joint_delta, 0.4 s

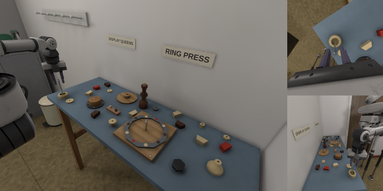R joints -88 106 97 84 74 85 -58, 638 421 113, 0 1 -100, 90 -44 0, 30. Torso joints 647. Base. Camera 189 -365 498, 77 36 -52, 45 -89 5

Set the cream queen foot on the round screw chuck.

R501473525509525469493500 B500500500
